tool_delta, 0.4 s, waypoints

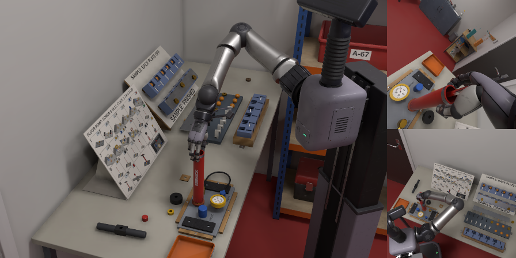R 22 893 1266, 1 100 1, -42 2 -91, 43, tips 13 11 104, 20 67 105, 5 67 105, -8 34 54. Base. Camera 1126, 0 53 85, 100 0 0

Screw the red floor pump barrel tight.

R499501499499499416499t500500500i500500500m500500500r500500502 B500500500
